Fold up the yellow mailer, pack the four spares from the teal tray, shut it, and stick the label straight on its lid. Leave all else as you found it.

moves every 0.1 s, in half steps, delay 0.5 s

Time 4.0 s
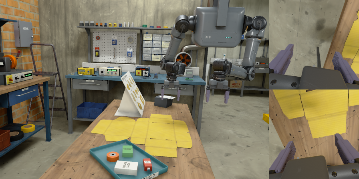C512 R565584601500600500401500513094e569531684 L626574556500600500401500513094e693537614

hold
B501500497
B503502491
B505504482
B507505472
B510506463
B513508454
B515509447
B517510441
B518511435
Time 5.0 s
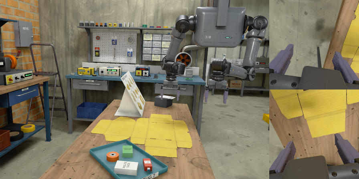C512 R565584603500600500401500517094e571531685 L623574556500600500401500517094e692537612

B520512429
B521512425
B522512422
B523513420
B523513420
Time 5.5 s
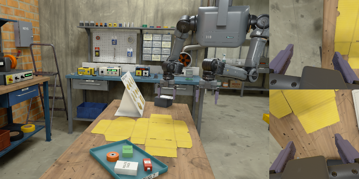C512 R560584611500600500406500534094e581531691 L610574554500600500406500534094e687537597

B522513420
B522513421
B522512424
B521512428
B519511432
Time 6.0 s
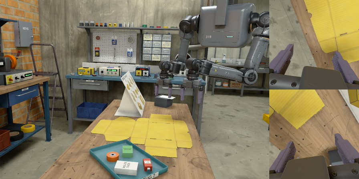C512 R556584625500600500419500559094e599531696 L588574557500600500419500559094e674537575

B517510438
B515509444
B513508451
B511507459
B509506468
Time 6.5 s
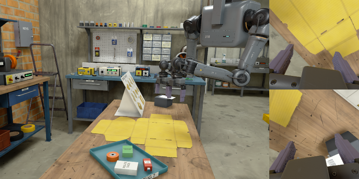C512 R557584641500600500442500582094e618532695 L565574567500600500442500582094e655537558

B507504477
B504503486
hold
hold
hold
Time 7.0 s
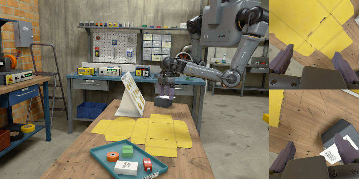C512 R560584650500600500458500591094e631532692 L555574576500600500458500591094e640537550

hold
hold
Re522502480
Re540504461
Re544502456
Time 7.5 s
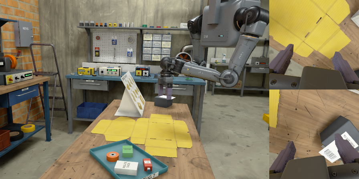C512 R561584652500600500462500593094e634531691 L552574578500600500462500593094e636537549

Re538502455
Re535500454
Re531500455
Re527500453
Re523500452
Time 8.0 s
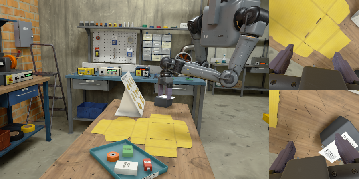C512 R561584652500600500462500593094e638532687 L552574578500600500462500593094e636537549

Re520500451
Re516500452
Re510500451
Re507500451
R496500488500502500500e498502468 L508508501500508500486
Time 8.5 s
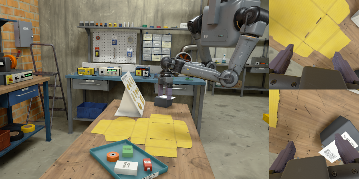C512 R561584653500600500462500593094e647532674 L552574578500600500462500593094e636537549

R493502468500504500500 L524520499500524500500
R485504438500510500500 L547538499500546500500
R477506406500516500500 L570558499500570503500
R473508384500518500500 L571560477500584503500
R470508377500518500500 L553548441500590503500
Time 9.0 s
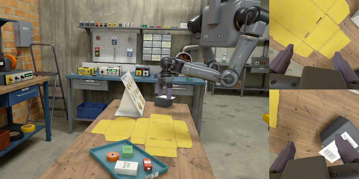C512 R561584652500600500462500593094e651532661 L552574578500600500463500593094e636537549

R467508373497520500500 L529534411500590503500
R467508373497520500500 L520528396497590502500
R470508374500520500500 L521526390497590502500
R468506375500520500500 L519526388497590502500
R468506375497520500500 L517526388497590502500
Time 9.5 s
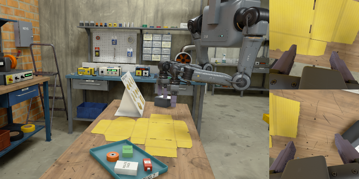C512 R555585630500600501474499597094e639536667 L567586574498600500520500598080e652540547

R467506373497520500500 L517526388495590504500
R467506373498520501500 L516532396495582504500
R470506374498518501500 L511544413497570502500
R476520394500516500500 L503550442497548502500
R483542430500512500500 L497548474498522501500
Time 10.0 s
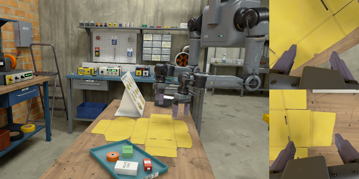C512 R546588596500600501493499600094e614541659 L573594545496600501587503549080e664540548

R494568467498506501500 L499538496
R502588493
R507588505 L500504503
R505570506e493498501
R502546506e491500505
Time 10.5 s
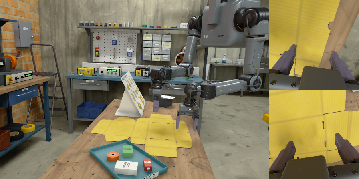C512 R538590566500600501509499600094e595536636 L575604524494600501599507490080e662541543

R502528509e498502507
R509520508
R510518510
R509520511
R511526514
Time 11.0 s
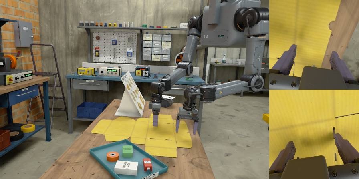C512 R538612562500600501512499599094e593533630 L575609523494600501599506488080e662540538

R512530516
hold
hold
hold
L505500503
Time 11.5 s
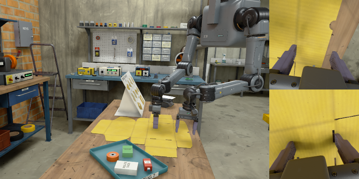C512 R539615563499600500512500599094e593534632 L574609523494600501599507488080e662540538

L509500505
hold
L507502505
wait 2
L505502503
R514534517 L502512503
R515538519 L501524502
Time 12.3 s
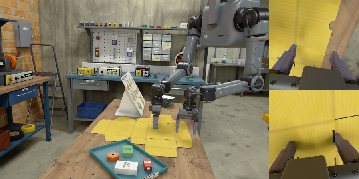C512 R539615563499600500512500599094e593534632 L575609523494600501599507488080e663540538

R516538520 L502528499
L501526502
L495516504
L491506505
L487504505500500500500
L487502505
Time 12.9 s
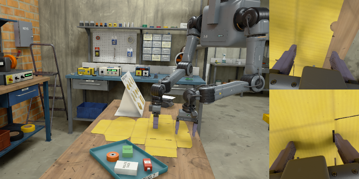C512 R539615563499600500512500599094e593534632 L574612523494600501599507488080e663540536

L489498506
L491492507
L491482507
L489472509
L483462508
